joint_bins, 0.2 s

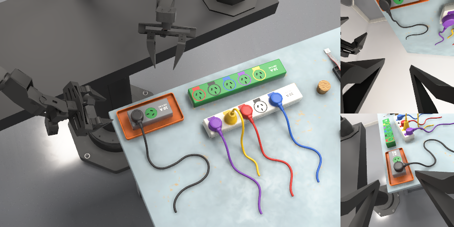R joints 39 6 120 66 34 85, 340 -110 942, 10 74 -67, 99 -12 2, 66. L joints 67 -2 113 -67 32 81, 340 74 1051, 73 -46 -50, 55 84 3, 47. Camera 895 -220 2094, -37 21 -91, 46 89 2

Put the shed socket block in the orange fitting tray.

done
